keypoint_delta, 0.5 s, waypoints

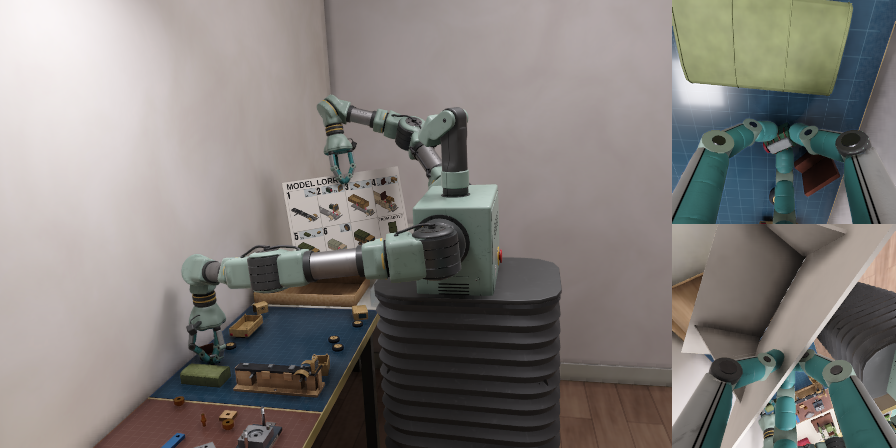R 1 312 1957, 10 97 -24, 38 -26 -89, 0, tips 0 -8 146, 5 5 146, -5 5 146. L -379 678 1468, 1 100 0, -95 1 -30, 16, tips 0 14 145, 14 -7 146, -15 -8 146. Base. Camera 704, -2 23 97, 100 8 0

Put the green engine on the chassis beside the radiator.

R500498499490507525511493477t500523484i473483475m526482475 L641432404513499512487499490t500493496i488506494m512506494 B500500500
